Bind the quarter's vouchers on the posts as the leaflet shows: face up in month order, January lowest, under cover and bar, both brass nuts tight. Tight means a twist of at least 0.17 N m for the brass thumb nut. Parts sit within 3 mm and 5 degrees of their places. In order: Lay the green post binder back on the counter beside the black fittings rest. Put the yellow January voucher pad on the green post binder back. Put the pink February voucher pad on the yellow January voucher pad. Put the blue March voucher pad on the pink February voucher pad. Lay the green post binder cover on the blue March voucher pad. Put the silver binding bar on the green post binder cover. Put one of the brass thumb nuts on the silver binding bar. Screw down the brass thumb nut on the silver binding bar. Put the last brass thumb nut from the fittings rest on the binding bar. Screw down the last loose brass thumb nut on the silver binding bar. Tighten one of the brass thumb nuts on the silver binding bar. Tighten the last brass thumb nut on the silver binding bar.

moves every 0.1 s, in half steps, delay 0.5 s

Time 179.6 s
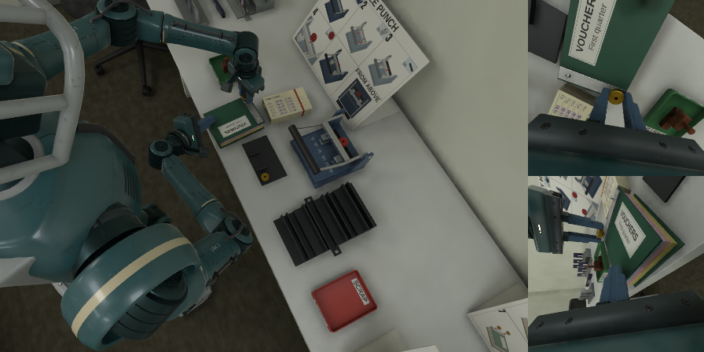C568 R474722386554537576515584449000e492693286 L500723403501600500454500589024e427649400

L497502498499612504500
L497502498499612502500
L497502500499612502500e500492503
L497502500499612502500
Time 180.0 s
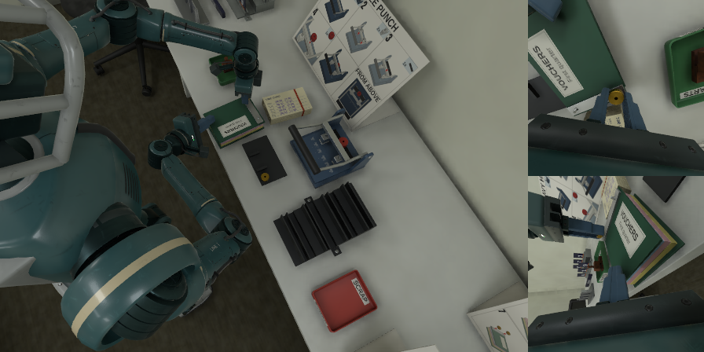C568 R473722386554537576515584448000e492692286 L500723403501600501534499594024e427648401

L497502500500612503500
L497502500500610503500
L497502500499610502500e504494501
L497502500499610502500
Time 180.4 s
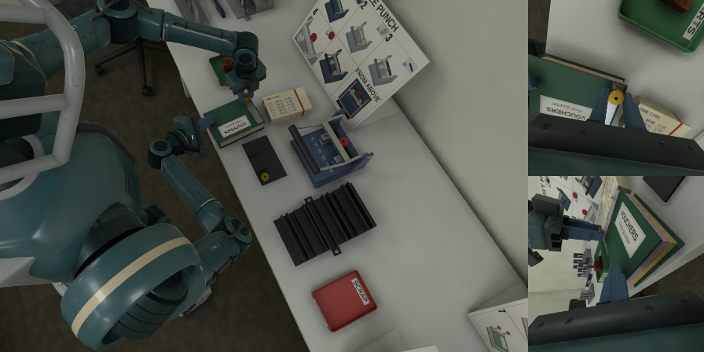C568 R473722386554536576515584448000e492693286 L500723403501600500592499539024e427647401

L497502500500610503500
L499502502500610503500
L499502502500604503500e506492499
L499502502499566502500
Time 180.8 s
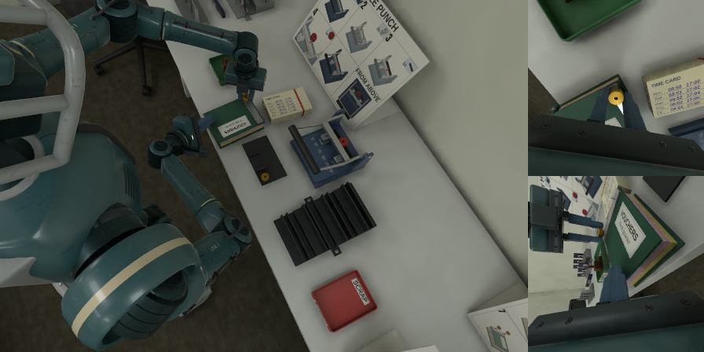C568 R473722386554536576515584448000e492693286 L500723403501600500591499459024e427646401

hold
hold
L500502500500500500500
L500502500500500500514
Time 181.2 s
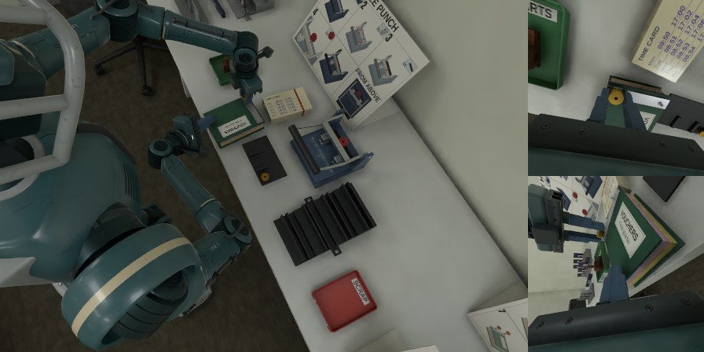C568 R473722386554536576515584448000e492693286 L500723403500600500534500406024e428645401

L500502500500496500510
L499502502500484500500
L500500503500448500500
L502500501500412500500
L500500500500396500500
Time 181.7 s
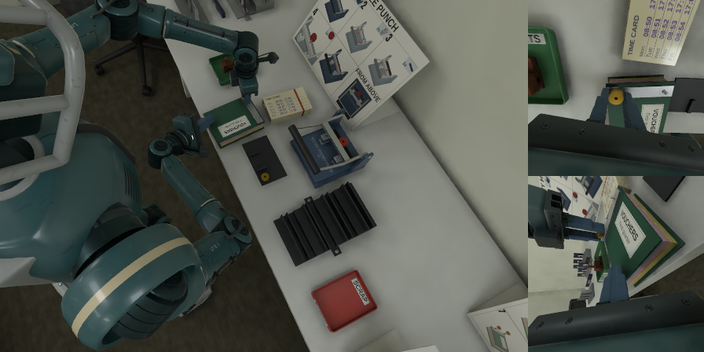C568 R473722386554536576515584448000e492693286 L500723403500600500523500403024e428645401

L500500500501392498500e499500502
L500500503501390498500
L502500501500390500500
L500502500500390500500
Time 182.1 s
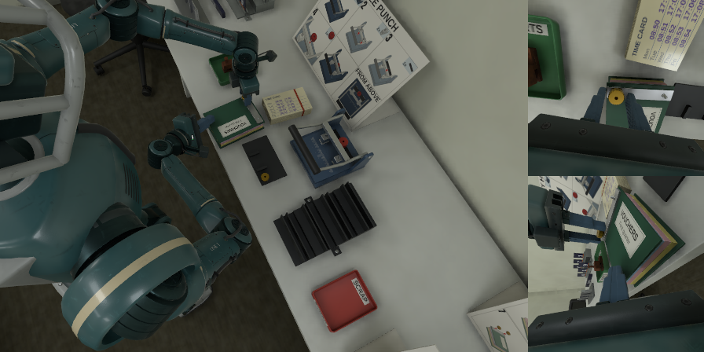C568 R473722386554536576515584448000e492693286 L500724403500600500549500413034e428646401

L500502500500390500500e498502499
L500500500500390500500
L502500501501392498500
L500502500501392498500e502500501
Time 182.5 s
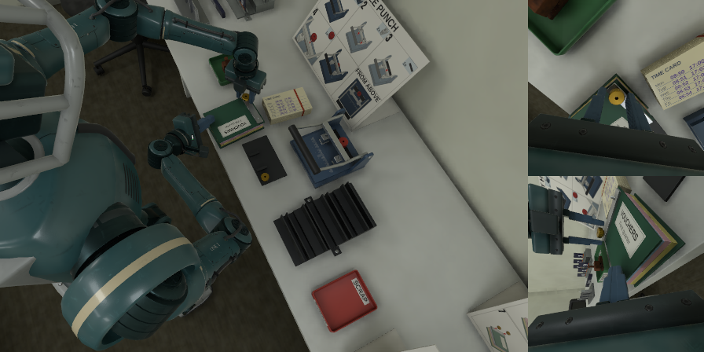C568 R473722386554536576515584448000e492693286 L500723403500600500597500475034e427647401

L499502502500390500500
L502500501500390500500
L500500500500390500500
L500500500501390498500e497502500
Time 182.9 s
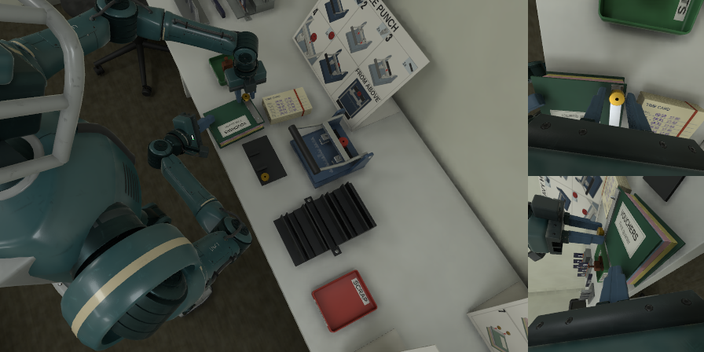C568 R473722386554536576515584448000e492693286 L500723402500600500584500554034e427648400

L502500501500392497500
L502500501500392497500
L499502502500390500500
L500502500500390500500e501502498
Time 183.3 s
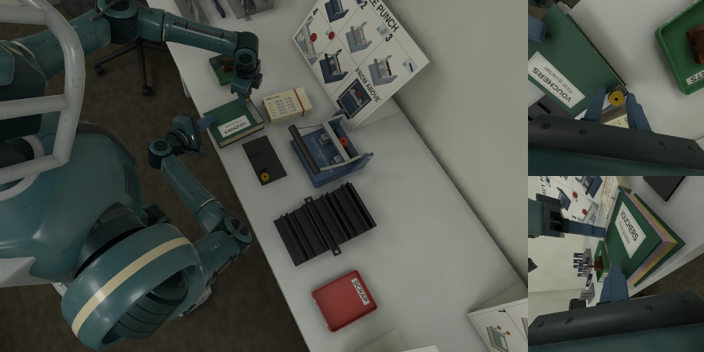C568 R473722386554536576515584448000e492693286 L500724402500600500518500598034e427648400

L500500500500390500500
L502500501501390498500
L500502500501390498500
L500500500498392499500e497502500
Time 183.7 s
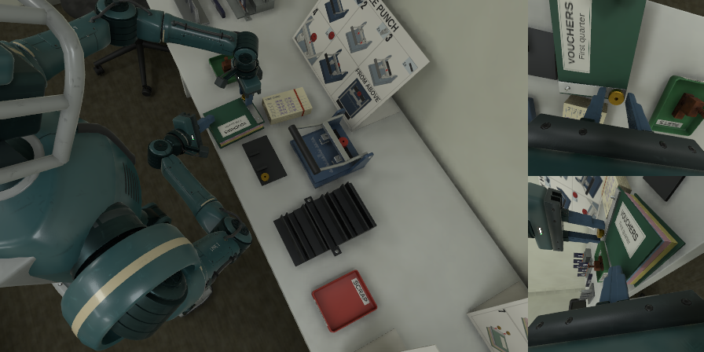C568 R473722386554536576515584448000e492693286 L500723403500600500441500581034e426650400

L500500500498392499500
L500500503501390498500
L500502500501390498500
L500502500500390500500e500506497
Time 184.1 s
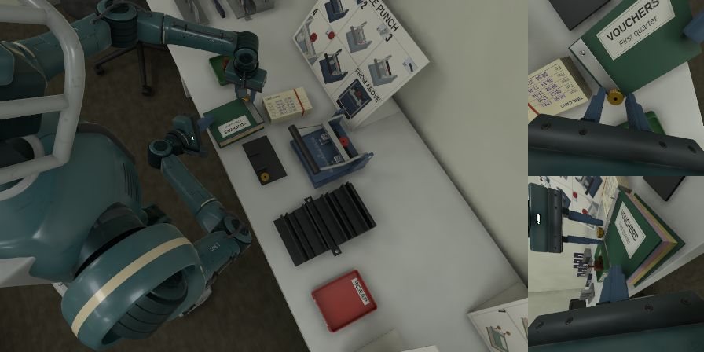C568 R473722386554536576515584449000e492693286 L500724402500600501401500511034e426651400

L502500501500400500494
L502500501500440500500
L499502502500490500494
L499502502500548500500
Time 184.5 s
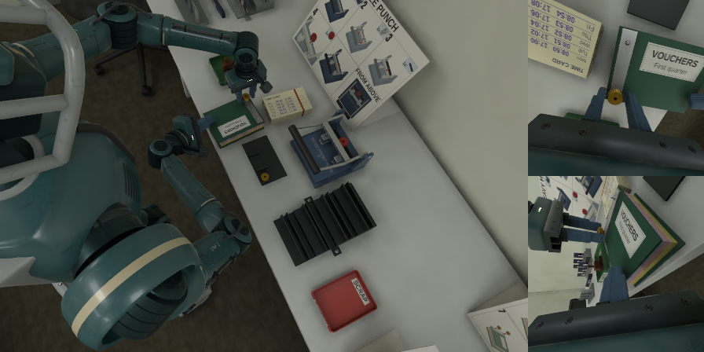C568 R473722386554536576515584449000e492693286 L500723402500600500424500435034e426653399

L498502499500590500494
L501502498499608502500e503488502
L501502498499612502494
L500502497499612502500
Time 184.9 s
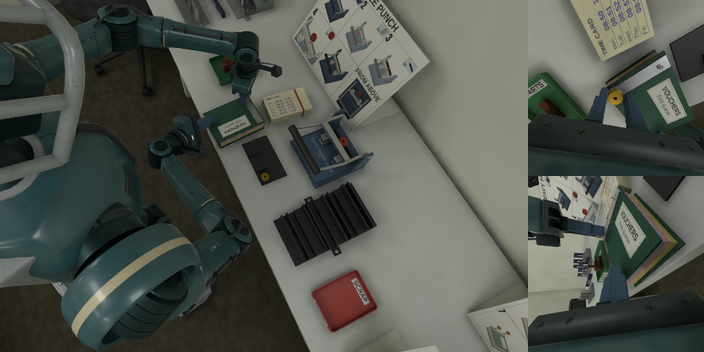C568 R473722386554536576515584449000e492693286 L500723403500600500470500404025e426653399

L500502497499610502500
L500502497499610502500e503490502
L500502497499610502500
L500502497500610503500
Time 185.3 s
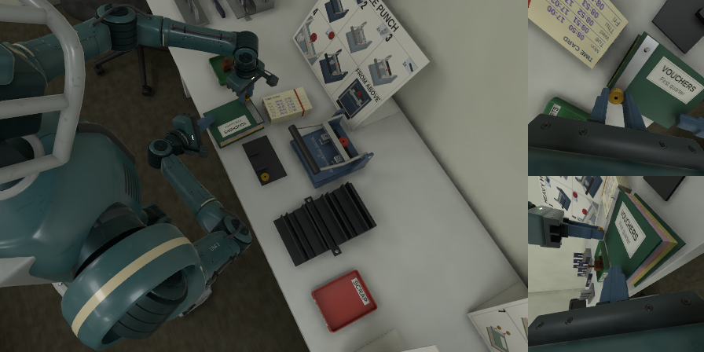C568 R473722386554536576515584449000e492693286 L500723403500600500419500442024e426651400

L498502499500610503500
L498502499499612504500e506488499
L498502499499612504500
L498502499500610503500
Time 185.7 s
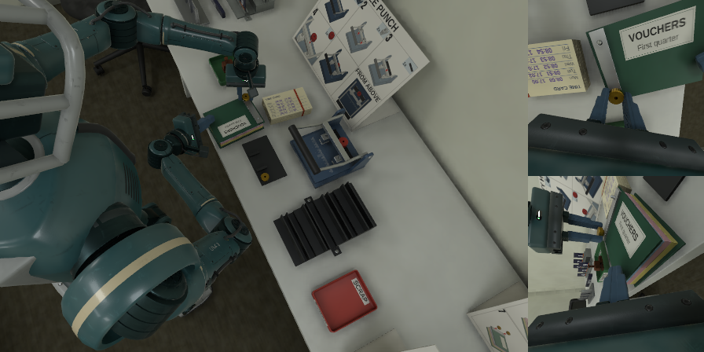C568 R473722386554536576515584449000e492693286 L500723403501600500402501520023e426650400

L498500499500610503500
L498500499500610503500
L498500499500610503500e502492501
L498500499499610502500
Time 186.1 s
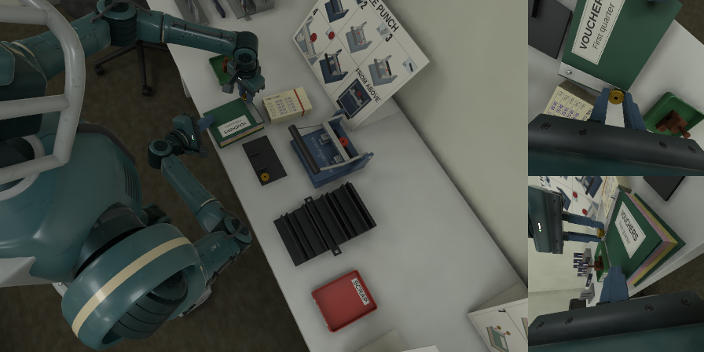C568 R473722386554537576515584449000e492693286 L500723403501600500448500586024e427648400

L498500499499610502500
L497500500499610502500e502492501
L497500500500610503500
L497500500500610503500
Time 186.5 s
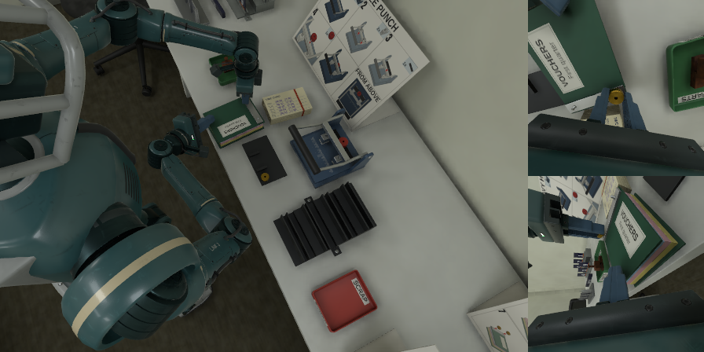C568 R473722386554537576515584449000e492693286 L500723403500600500527500596023e427648401

L498500499499612502500
L500500500499612502500e503492500
L500500500499610502500
L500500500500610503500
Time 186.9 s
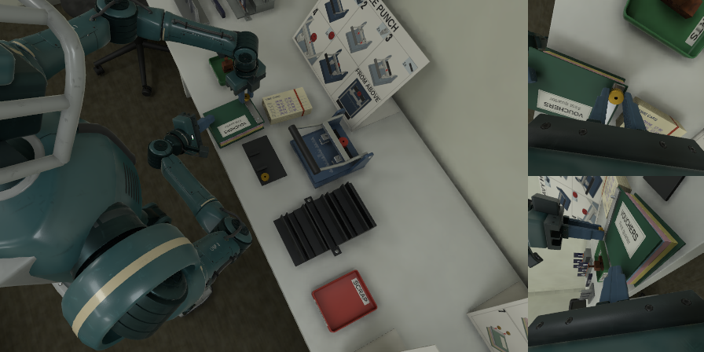C568 R473722386554537576515584449000e492693286 L500723403501600500589499546023e427647401

L500500500500610503500
L500500500499610502500e500496500
L500500500500602500500
L500500500500564500500
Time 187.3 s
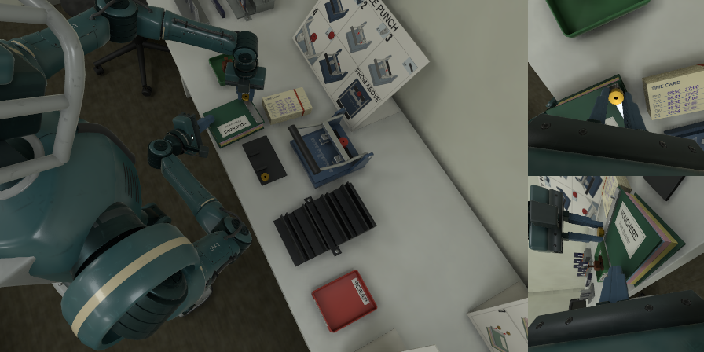C568 R473722386554537576515584448000e492692286 L500723402501600500594499465023e427646401

L500500500500524500500
hold
hold
L500500500500454500515e504494501
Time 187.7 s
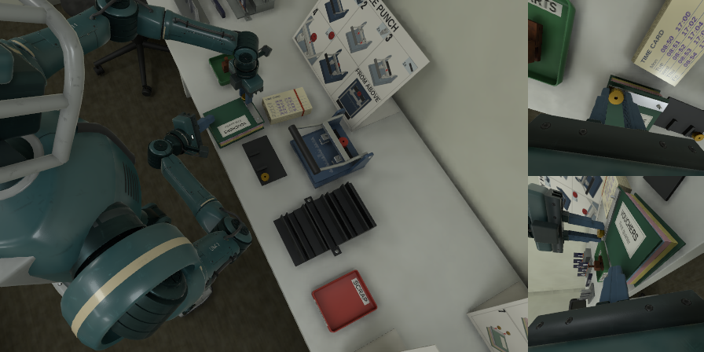C568 R473722386554536576515584449000e492693286 L500723403500600500539500408023e428645401

L500500500500408500510
L500500500500390500500
L499502502500388500500
L500502503501388498500
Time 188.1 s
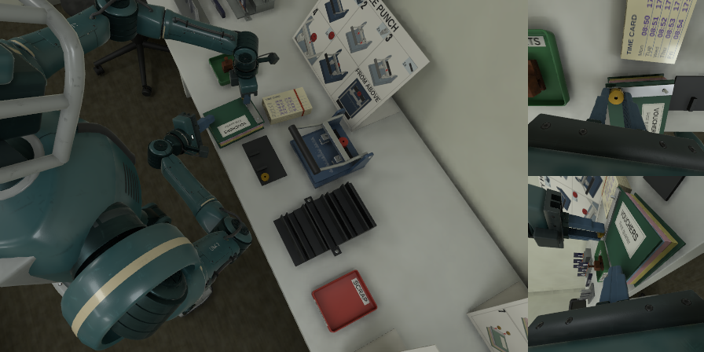C568 R473722386554536576515584449000e492693286 L500723403500600500521500402023e428646401

L500502503501390498500e500500500
L500500500500390500500
L502500501500390500500
L500502500500390500500
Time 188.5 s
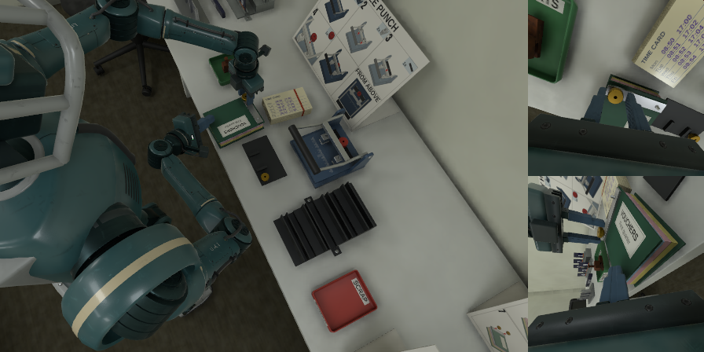C568 R473722386554536576515584449000e492693286 L500723402500600500575500434033e428646401

L500502500501390498500e499500502
L500502500501388498500
L502500501500388500500
L500500500498390499500
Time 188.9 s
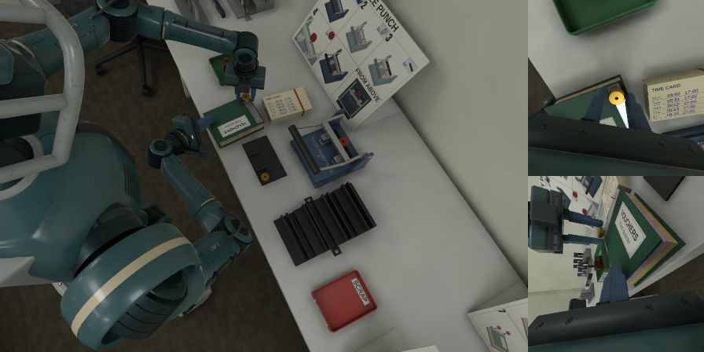C568 R473722386554536576515584449000e492692286 L500723402500600500599500511033e427647401

L500502500500390500500e498502499
L499502502500390500500
L502500501501390498500
L499500502501390498500e497504500
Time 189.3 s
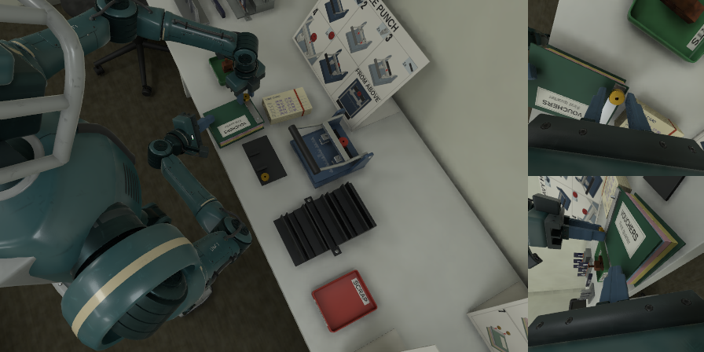C568 R473722386554536576515584449000e492693286 L500723402500600501559499581033e427648400

L502500501500390500500
L502502501498390499500
L500502500500388497500e499504502
L499502502501388498500
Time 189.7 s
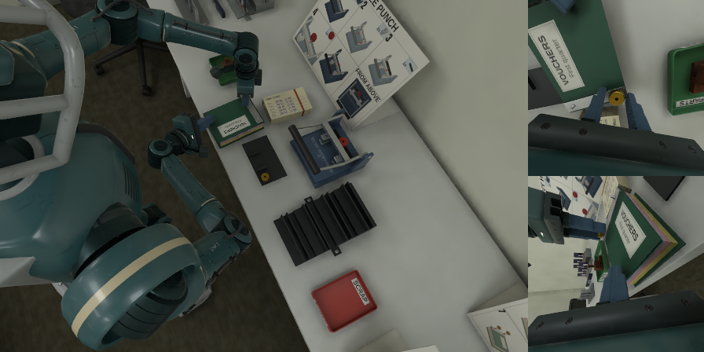C568 R473722386554536576515584449000e492693286 L500724402500600500481500598033e427649400

L500500500500390500500
L500502500500390500500
L502500501501390498500e498504499
L500502500501390498500
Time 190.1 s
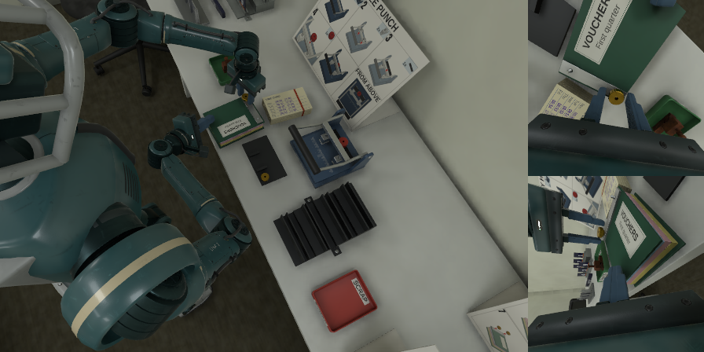C568 R473722386554536576515584449000e492693286 L500724402500600500415500552033e427650400

L500500500500390500500
L500502500498388499500e498506499
L502500501501398498494
L500500503501440498500
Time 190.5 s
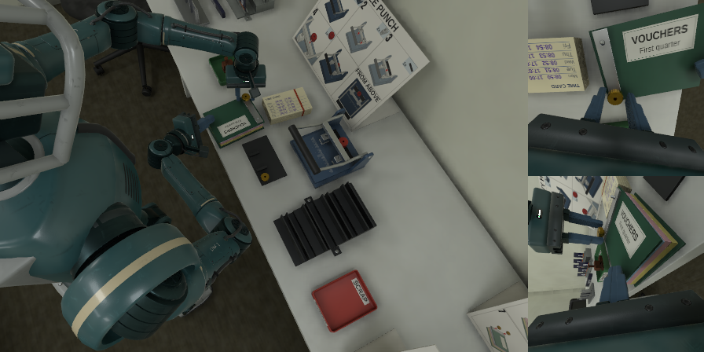C568 R473722386554536576515584449000e492693286 L500724402500600500404500473033e426651400

L500502500500490500494
L500502500500546500494
L501502498499590502494
L501502498499608502500e503490502
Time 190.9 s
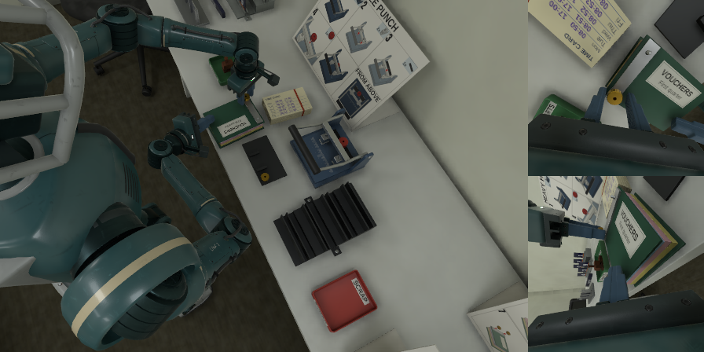C568 R473722386554536576515584449000e492693286 L500724402500600500455500411033e426653399

L500502500499612502494
L498502499499612502500
L498502499499610502500
L498502499499610502500e503488502
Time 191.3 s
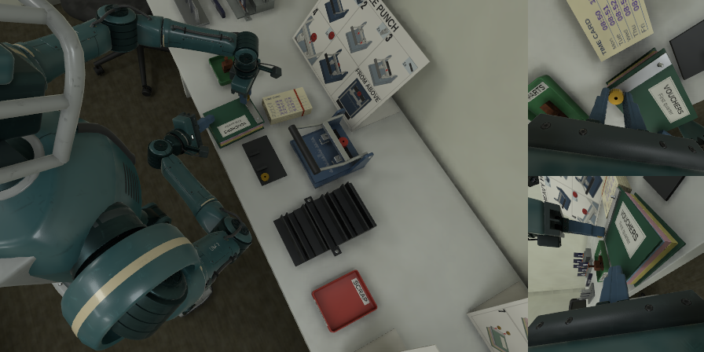C568 R473722386554536576515584449000e492693286 L500724403500600500449500414024e426653399

L498502499499610502500
L498502499500610503500
L498502499500610503500
L498502499500610503500
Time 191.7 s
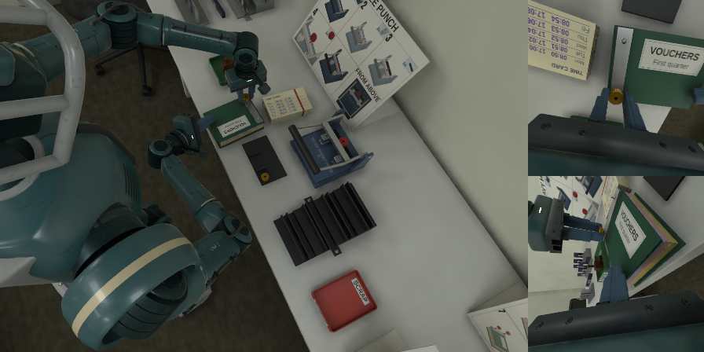C568 R473722386554536576515584449000e492693286 L500724403500600500402500479024e426651400

L498502499500610503500e504490501
L498502499500610503500
L498502499500610503500
L498502499500610503500
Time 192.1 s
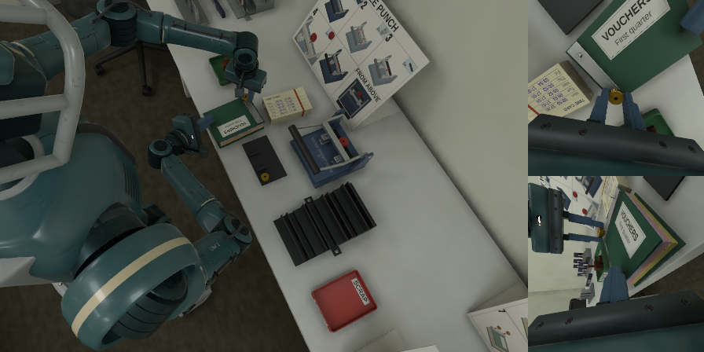C568 R473722386554536576515584449000e492693286 L500724403501600500418500558024e426650400

L498502499500610503500e504492501
L498502499500610503500
L498502499499610502500
L498502499499612502500
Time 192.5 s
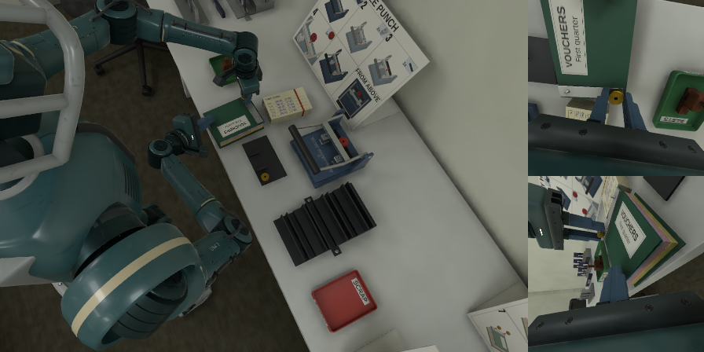C568 R473722386554537576515584449000e492692286 L500724403501600500487500599024e427648401

L498502499499610502500e504492501
L498502499500610503500
L498502499500610503500
L498502499500610503500
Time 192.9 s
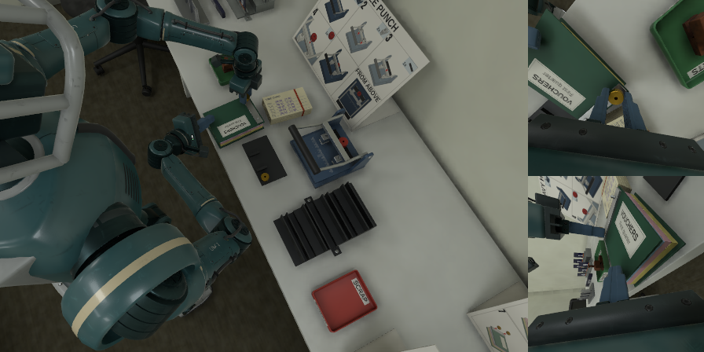C568 R473722386554536576515584449000e492693286 L500724403501600501563499577024e427647401

L498502499499610502500
L498502499499610502500e507492500
L498502499500610503500
L498502499500610503500
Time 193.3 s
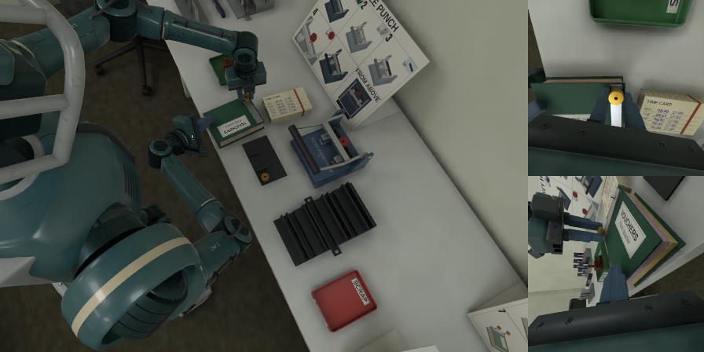C568 R473722386554536576515584449000e492693286 L500724403501600500600499506024e427646401

L498502499500604503500
L498502499499566502500
L498502499499524502500
hold
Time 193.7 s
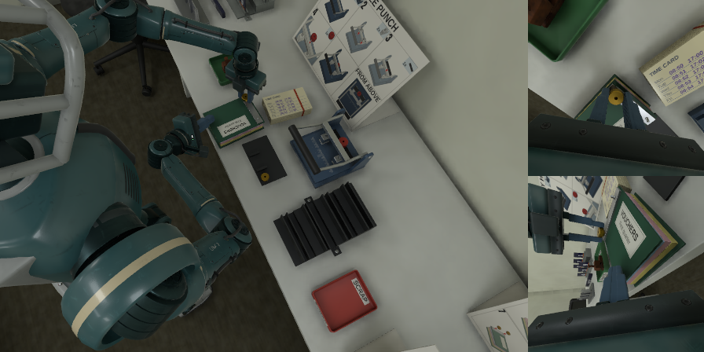C568 R473722386554537576515584449000e492693286 L500724403501600500572499431024e428645401

hold
L498502499500454500514
L498502499500406500510e500498500
L500500500500388500500
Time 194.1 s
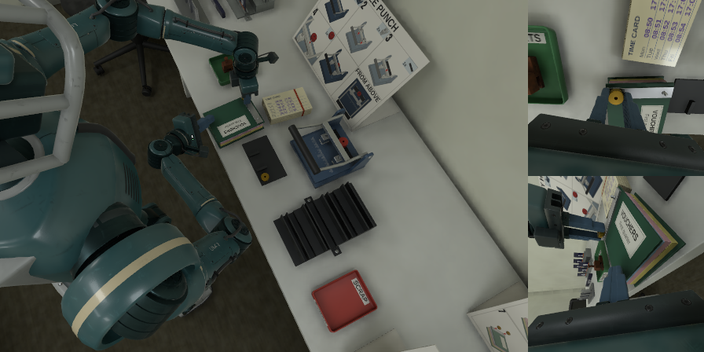C568 R473722386554537576515584449000e492693286 L500724403501600500521500402024e428645401

L503498502500388500500
L500502500500390500500
L499502502500390500500e497502500
L500502503500388500500
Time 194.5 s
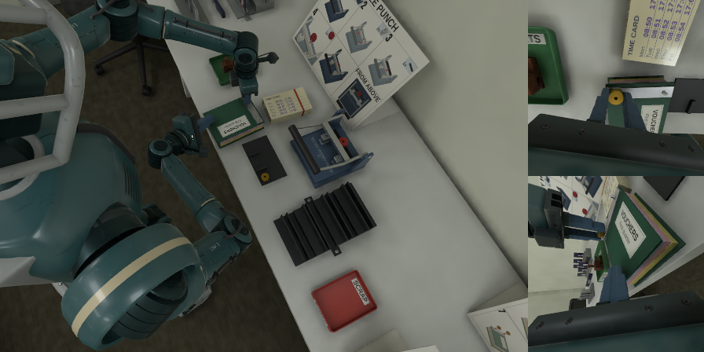C568 R473722386554537576515584449000e492693286 L500724402500600500542500409031e427646401

L500500503501388498500
L500500500501390498500e499500502
L500500500500390500500
L503500500500390500500
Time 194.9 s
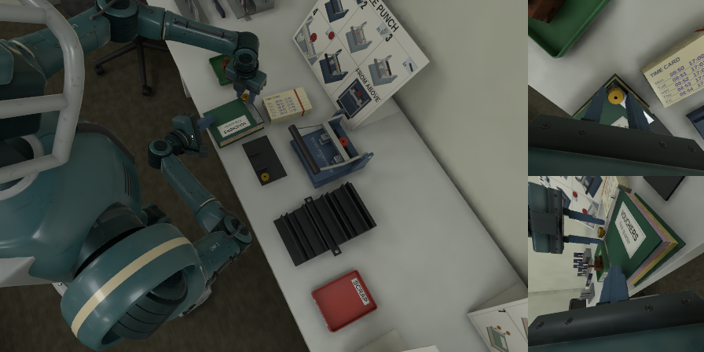C568 R473722386554536576515584449000e492693286 L500724402500600500595500470034e427646401

L502502501500390500500e500504497
L499502502500388500500
L499502502501388498500
L500502500501390498500e497502500
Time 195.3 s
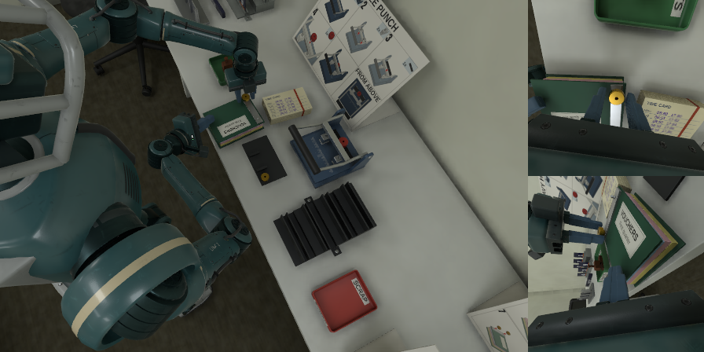C568 R473722386554536576515584449000e492693286 L500724403500600500587500550034e427647401

L500500500498390499500
L502500501498390499500
L499502502500390500500
L500502500501390498500e502502501
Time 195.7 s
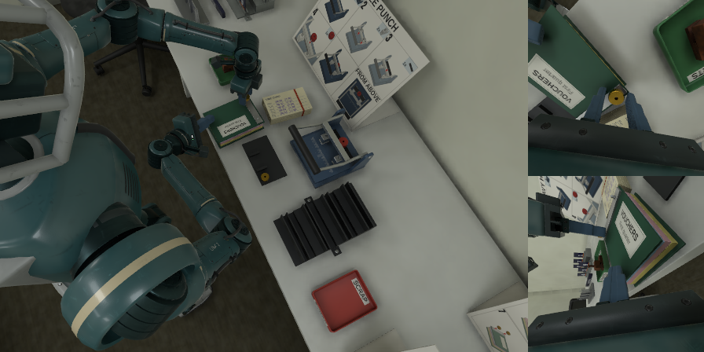C568 R473722386554537576515584449000e492693286 L500724402500600500521500598034e427648400

L501502498501388498500
L502500501500388500500
L500500500500390500500
L502500501501390498500e498504499
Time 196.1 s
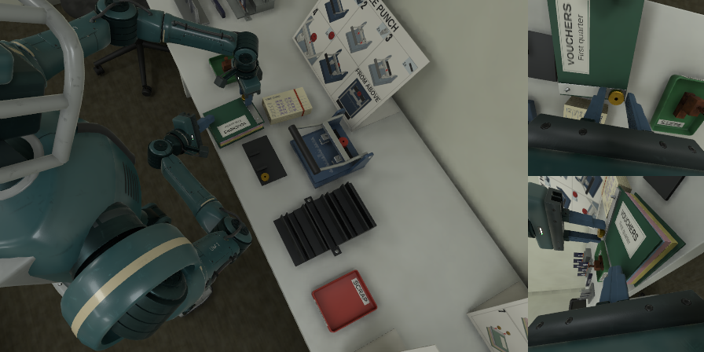C568 R473722386554536576515584449000e492692286 L500724403500600500443500582034e427650400

L502502501500390497500
L499502502498390499500
L499502502500388500500e498506499
L502500501500388500500
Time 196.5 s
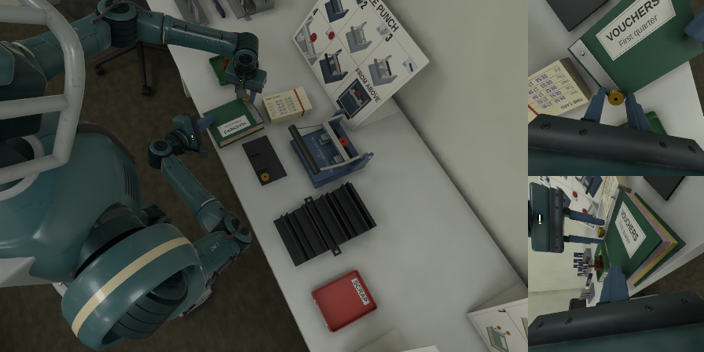C568 R473722386554536576515584449000e492693286 L500724402500600500401500513034e427651400

L502500501501398498494
L500502500500440500500
L500500500500490500494
L500500500500548500500
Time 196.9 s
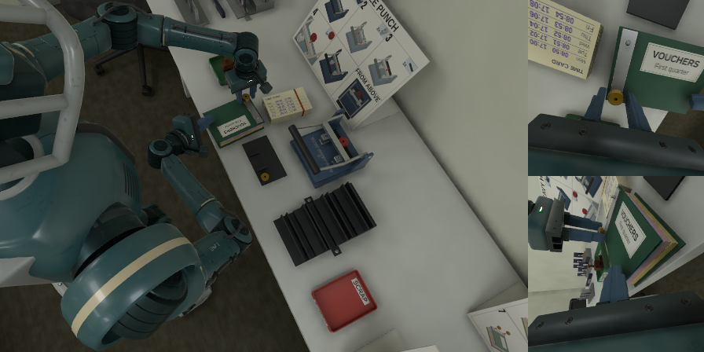C568 R473722386554536576515584449000e492693286 L500724402500600499423500436034e426652399

L500500500500590500494e502488504
L500500500499608502500
L500500500499610502494
L500500500500610500500
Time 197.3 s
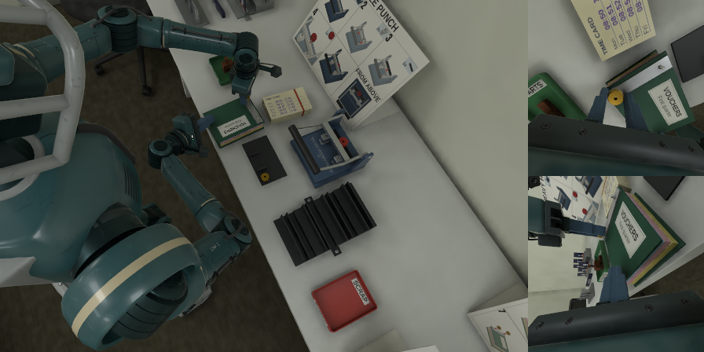C568 R473722386554536576515584449000e492693286 L500724403500600500470500405025e426653399

L500500500500610500500e502490504
L500500500499610502500
L500500500500610503500
L500500500500610503500
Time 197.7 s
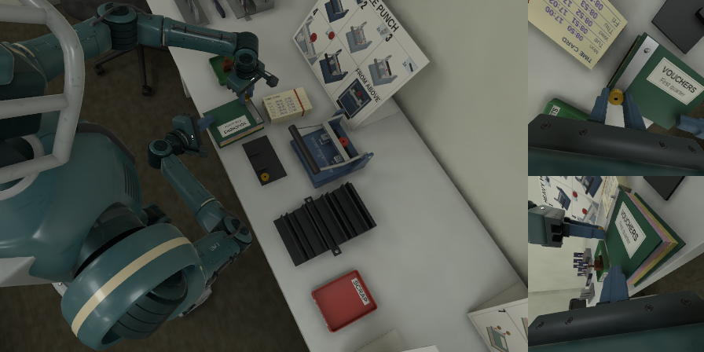C568 R473722386554537576515584449000e492693286 L500724403500600500419500442024e426652399

L500500500499610502500e504492501
L500500500499610502500
L500500500500610500500
L500500500500610500500e500490503
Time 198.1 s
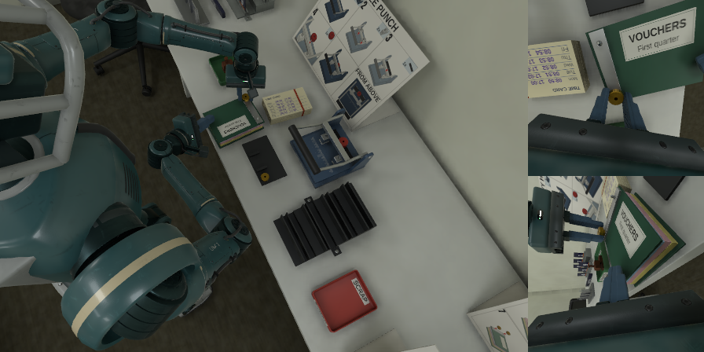C568 R473722386554536576515584449000e492693286 L500724403500600500402500520024e427650400

L500500500499610502500
L500500500500610503500
L500500500500610500500
L500500500500610500500e500492503
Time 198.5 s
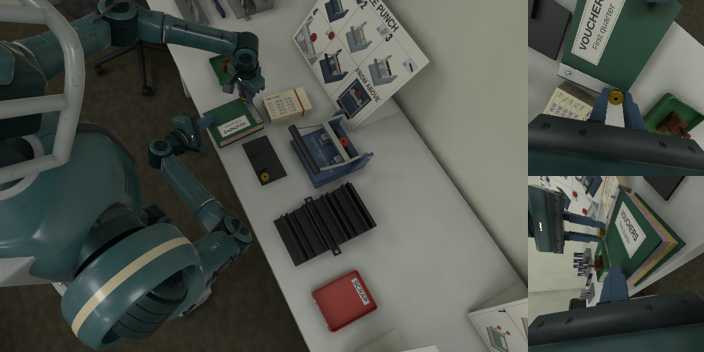C568 R473722386554537576515584449000e492693286 L500724403500600500448500585024e427649400

L500500500500610500500
L500500500500610503500
L500500500499610502500
L498500499499610502500e502494501
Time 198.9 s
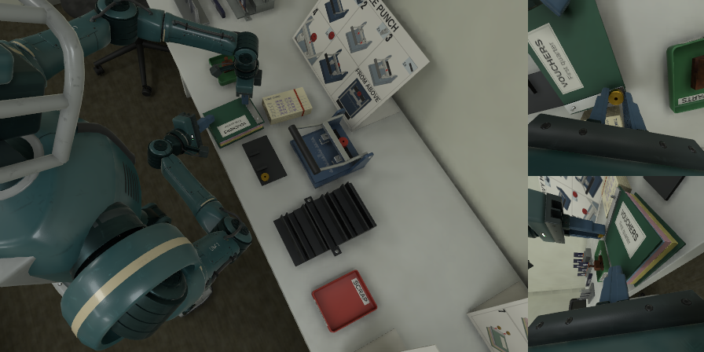C568 R473722386554537576515584449000e492692286 L500724403500600500527500596024e427648400

L498500499500610500500
L498500499500610500500
L498500499499610502500e504494501
L498500499499612502500
